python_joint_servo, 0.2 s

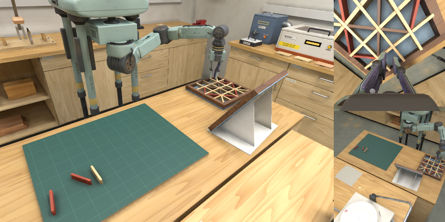R joints -114 101 80 92 -101 -99 58, 436 490 80, 0 1 -100, -62 -79 -1, 15. Torso joints 618. Base. Camera 1146 -441 548, -65 53 -55, 61 79 4
arm.servo_j([-1.993, 1.765, 1.399, 1.613, -1.769, -1.726, 1.010])
arm.gripper.move(0.015)
torso.move(0.618)
base.move(0.000, 0.000, 0.000)

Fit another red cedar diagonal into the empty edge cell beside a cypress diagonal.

arm.servo_j([-2.011, 1.781, 1.384, 1.774, -1.822, -1.706, 0.784])
torso.move(0.619)
